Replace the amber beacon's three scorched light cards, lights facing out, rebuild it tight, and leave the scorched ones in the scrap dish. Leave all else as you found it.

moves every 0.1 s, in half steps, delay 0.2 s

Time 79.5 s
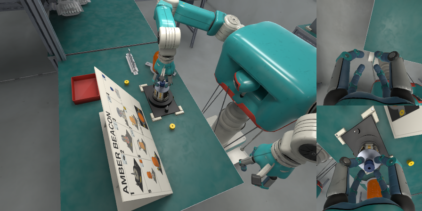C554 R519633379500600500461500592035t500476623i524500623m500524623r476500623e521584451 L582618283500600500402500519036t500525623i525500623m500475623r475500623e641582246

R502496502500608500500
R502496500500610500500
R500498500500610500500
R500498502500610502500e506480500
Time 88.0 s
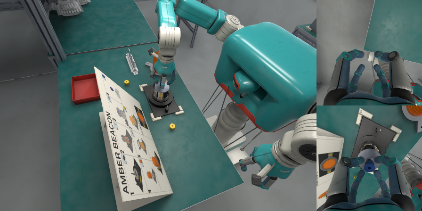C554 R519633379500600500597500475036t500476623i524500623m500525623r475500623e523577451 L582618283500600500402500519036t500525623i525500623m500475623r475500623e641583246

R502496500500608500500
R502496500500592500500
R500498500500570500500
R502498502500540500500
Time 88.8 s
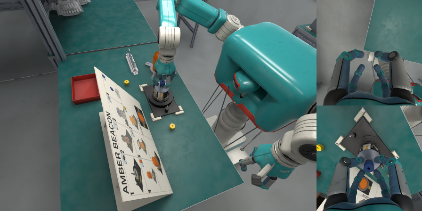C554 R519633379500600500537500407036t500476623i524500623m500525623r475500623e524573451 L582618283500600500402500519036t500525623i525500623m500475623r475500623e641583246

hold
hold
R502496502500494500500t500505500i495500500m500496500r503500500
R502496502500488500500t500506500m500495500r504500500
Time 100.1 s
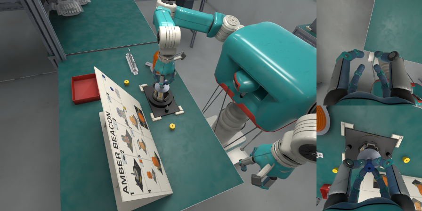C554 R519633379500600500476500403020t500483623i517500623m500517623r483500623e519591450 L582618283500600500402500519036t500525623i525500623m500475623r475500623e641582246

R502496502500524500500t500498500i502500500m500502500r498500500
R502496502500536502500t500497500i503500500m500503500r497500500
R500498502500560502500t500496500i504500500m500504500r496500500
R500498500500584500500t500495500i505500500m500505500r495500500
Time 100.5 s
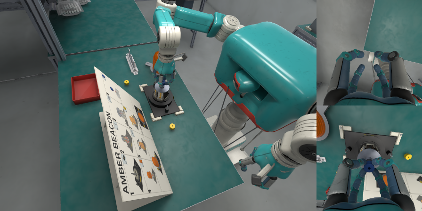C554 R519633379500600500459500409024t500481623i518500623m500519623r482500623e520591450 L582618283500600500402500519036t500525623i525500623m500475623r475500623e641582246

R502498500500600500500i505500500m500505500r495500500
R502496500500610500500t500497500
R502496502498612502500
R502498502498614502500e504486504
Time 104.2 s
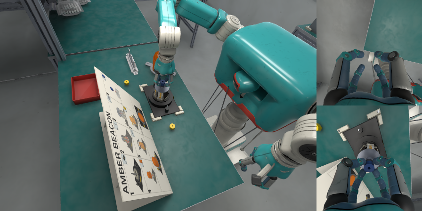C554 R519633379500600500575500433023t500481623i519500623m500518623r481500623e523575451 L582618283500600500402500519036t500525623i525500623m500475623r475500623e641583246

R502498500500394500500t500503498i495500497m500494496r506500496
R502496500500384500500
R502496502500382500500t500504499i494500498m500494498r507500498
R500496502500382500500r506500498e498508500
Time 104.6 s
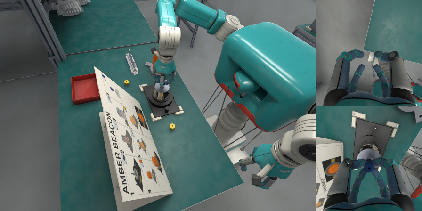C554 R519633379500600500600500499020t500483622i517500622m500516622r483500622e522578451 L582618283500600500402500519036t500525623i525500623m500475623r475500623e641583246

R500494500500382500500
R502496500500382500500t500504498i494500498m500493497r507500497
R502496502500382500500r506500498
R502496502500382500500
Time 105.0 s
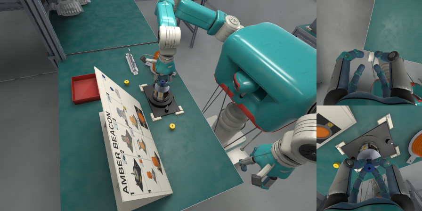C554 R519633379500600500565500576020t500483622i517500622m500516623r484500622e522581451 L582618283500600500402500519036t500525623i525500623m500475623r475500623e641583246

R500496500500382500500
R502496500500382500500
R502496500500382500500e498508498
R502496500502382500500
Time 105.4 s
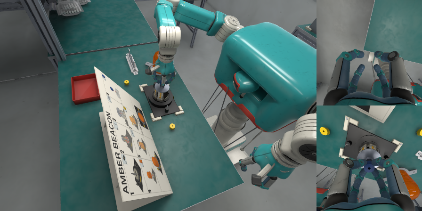C554 R519633379500600500484500599020t500483622i516500622m500516623r484500623e521585451 L582618283500600500402500519036t500525623i525500623m500475623r475500623e641583246

R502496500500382500500
R502496500500382500500
R502496500500382500500
R502496500502380500500m500494498e498510496
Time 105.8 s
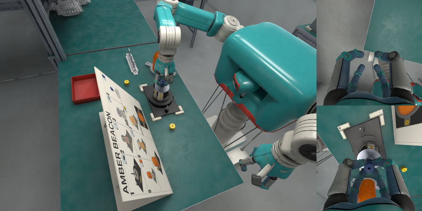C554 R519633379500600500414500552020t500483622i516500622m500516623r484500623e520587451 L582618283500600500402500519036t500525623i525500623m500475623r475500623e641583246

R502496500502382500500
R502496500500382500500
R502496502500382498500
R502498502502382500500m500493497r508500497e498504498
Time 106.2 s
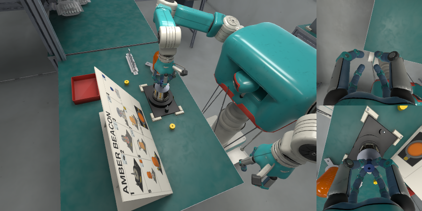C554 R519632379500600500405500467020t500483622i516500622m500516623r484500623e520589451 L582618283500600500402500519036t500525623i525500623m500475623r475500623e641583246

R502498500502386500500t500505498i492500497m500492496r509500496
R502496502500404500500t500506498i491500496m500491496
R500496502500428500500
R500498502500458500500
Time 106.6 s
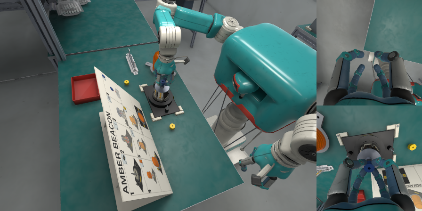C554 R519632379500600500458500409019t500483622i516500622m500516623r484500623e519591450 L582618283500600500402500519036t500525623i525500623m500475623r475500623e641583246

R502498500t500504498i493500497m500493497r508500497
Rt500503498i495500497m500494497r506500497
hold
Rt500504498i494500497
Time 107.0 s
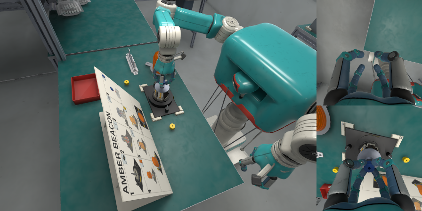C554 R519632379500600500476500403019t500483622i516500622m500516623r484500623e519592450 L582618283500600500402500519036t500525623i525500623m500475623r475500623e641583246

R502492500
R502488500
R502488502r507499497
R502490502
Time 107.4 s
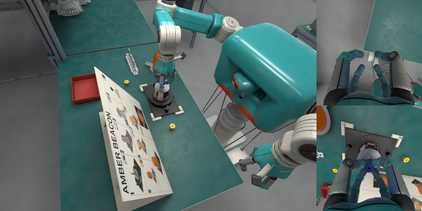C554 R519631379500600500476500403019t500483622i517500622m500516622r484500623e519591450 L582618283500600500402500519036t500525623i525500623m500475623r475500623e641583246

R500492502
hold
hold
R504486498500502500500
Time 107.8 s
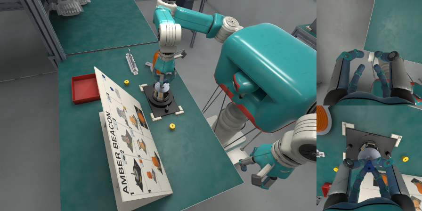C554 R519630379500600500476500403019t500483622i517500622m500516622r484500623e520591450 L582618283500600500402500519036t500525623i525500623m500475623r475500623e641583246

R508478494500506500500
R517480481500518500500
R527490467500534500500
R542500448500554500500
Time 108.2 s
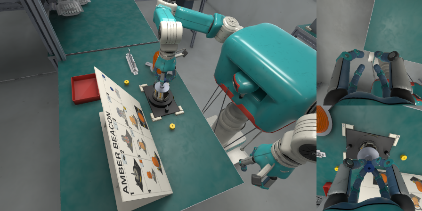C554 R521628377500600500470500405019t500483622i517500622m500516622r484500623e520589448 L582618283500600500402500519036t500525623i525500623m500475623r475500623e641583246

R556506432500570502500
R565508422500580502500
R567510418498586500500t500506498i492499497m501492497r509499496
R567514420498588500500t500507497i491499496m501491496r510499495
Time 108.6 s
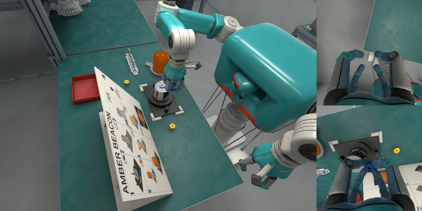C554 R531629363500600501429500430019t500483622i517500622m500516622r484500623e521587434 L582618283500600500402500519036t500525623i525500623m500475623r475500623e641583246

R563520424498588500500i490499496m501490496r510499495
R552534436498580500500i490499496m501490496r510499496
R538550453498570500500i490499496m501490496r510499496e516514451
R521572475500560500500i490499496m501490496r510499496e507526472
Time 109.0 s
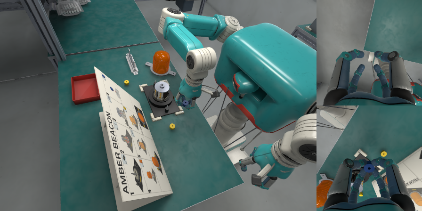C554 R544634347500600500401500485019t500484622i516500622m500516623r484500622e525587417 L582618283500600500402500519036t500525623i525500623m500475623r475500623e641583246

R510584492500550500500
R502578500498534500500t500505497i492499496m501492496r508499496
R502562500498518500500t500504498i494499497m501494497r507499497
R502542500i494499497m501494497r507499497
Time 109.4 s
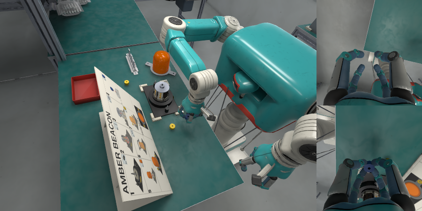C554 R547651343501600500402500521019t500484622i516500622m500516623r484500623e526594413 L582618283500600500402500519036t500525623i525500623m500475623r475500623e641583246

R502526502i494499497m501494497r507499497
R500512502500500502500i493499497m501494497r507499497
hold
hold
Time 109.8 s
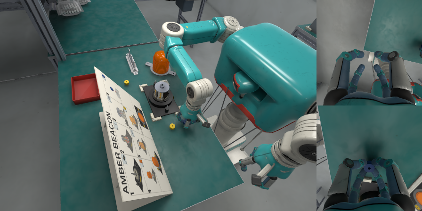C554 R547658344500600500403500524019t500483622i516500622m500516623r484500623e526598413 L582618283500600500402500519036t500525623i525500623m500475623r475500623e641583246

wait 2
R502502500
R502506500
R500510502
R500508502
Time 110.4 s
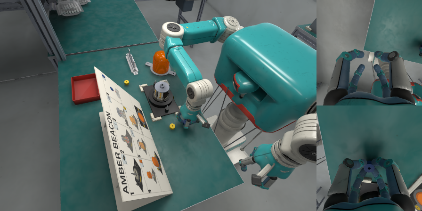C554 R547659343500600500403500524019t500483622i516500622m500516623r484500623e526598412 L582618283500600500402500519036t500525623i525500623m500475623r475500623e641583246

R502496500
Rt500505498i492499497m501493497r508499497
Ri492499497m501493497r508499497
R502498502i492499497m501493497r508499496
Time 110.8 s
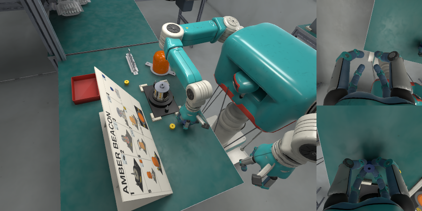C554 R547659343500600500403500524019t500483622i516500622m500516622r484500623e526599412 L582618283500600500402500519036t500525623i525500623m500475623r475500623e641583246

Ri492499497m501493497r508499496
hold
Ri493499497m501493498r507499497
Rt500502499i497500499m501497499r503500499
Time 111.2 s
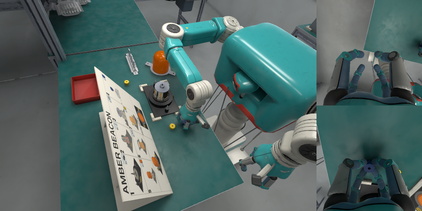C554 R547660343500600500403500524021t500482622i517500623m500517623r483500623e526599412 L582618283500600500402500519036t500525623i525500623m500475623r475500623e641583246

Rt500499500i501500500m500501500r499500500
Rt500498500i502500500m500502500r498500500
Rt500497500i503500500m500503500r497500500
Rt500496500i504500500m500504500r496500500
Rt500495500i505500500m500506500r494500500
Ri505500500
Rm500504500r496500500
Rt500498500
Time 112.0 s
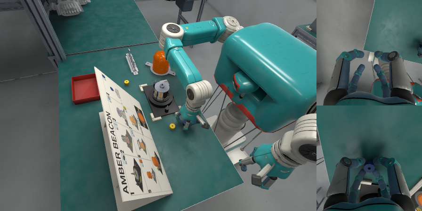C554 R547660344500600500403500524032t500477622i522500623m500522623r478500623e526599412 L582618283500600500402500519036t500525623i525500623m500475623r475500623e641583246

Rt500499500
R500482500t500499501i501500501
R500460502
R496430506500506500500
R492406514500514500500
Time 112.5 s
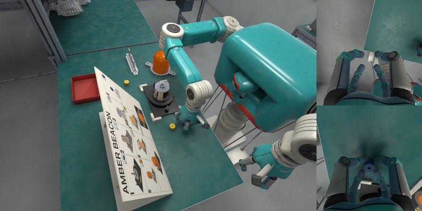C554 R547657343500600500403500524036t500475623i525500623m500524623r476500623e526597413 L582618283500600500402500519036t500525623i525500623m500475623r475500623e641583246

R487392522500524500500
R479388531500532500500
R466408547500542500500
R450432564500554500500
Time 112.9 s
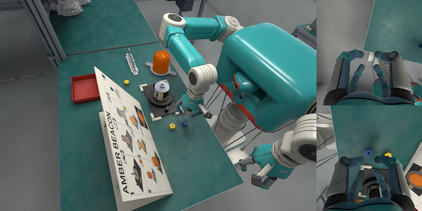C554 R544638347500600500407500537036t500475623i525500623m500525623r475500623e525585418 L582618283500600500402500519036t500525623i525500623m500475623r475500623e641583246

R437458580500566500500
R429480593500574500500
R431496592500574500500
R435504584500568500500
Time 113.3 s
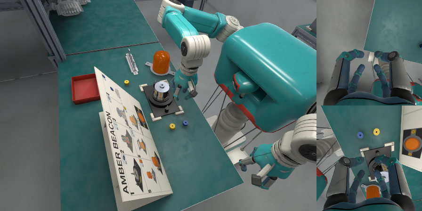C554 R533625361500600500431500572036t500475623i525500623m500525623r475500623e522580436 L582618283500600500402500519036t500525623i525500623m500475623r475500623e641583246

R450512564500552500500e500498564
R469518541502532500500e501500540
R487514520502516500500e499508518
Re498508506
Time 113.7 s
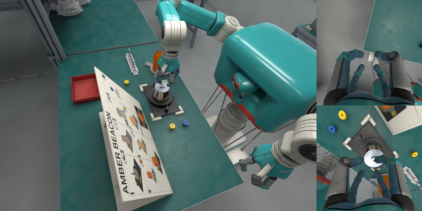C554 R520627378500600500468501595036t500475623i525500623m500525623r475500623e522580450 L582618283500600500402500519036t500525623i525500623m500475623r475500623e641583246

hold
hold
hold
hold
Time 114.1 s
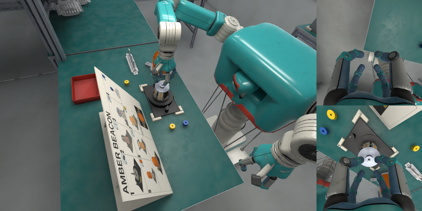C554 R519629379500600500473500596036t500475623i525500623m500525623r475500623e522581451 L582618283500600500402500519036t500525623i525500623m500475623r475500623e641583246

hold
R502498500
R502502500
R500506500
R500508500
R502508500
R502508502
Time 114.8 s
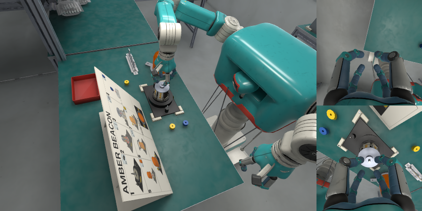C554 R519630379500600500473500596036t500475623i525500623m500525623r475500623e521582451 L582618283500600500402500519036t500525623i525500623m500475623r475500623e641583246

R502508502
R502508500
R502508500
R502508500
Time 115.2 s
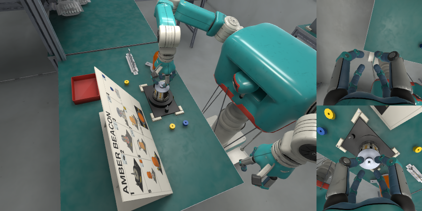C554 R519632379500600500473500596036t500475623i525500623m500525623r475500623e521583451 L582618283500600500402500519036t500525623i525500623m500475623r475500623e641583246

R502508502
R502508500
R500506500
R500506500
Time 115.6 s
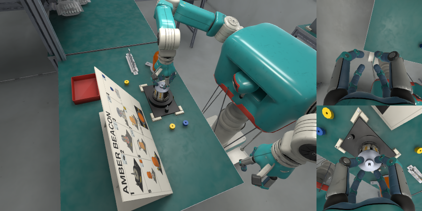C554 R519635379500600500472500596036t500475623i525500623m500525623r475500623e521584451 L582618283500600500402500519036t500525623i525500623m500475623r475500623e641583246

R502508502
R502508502
R502508500
R502508500
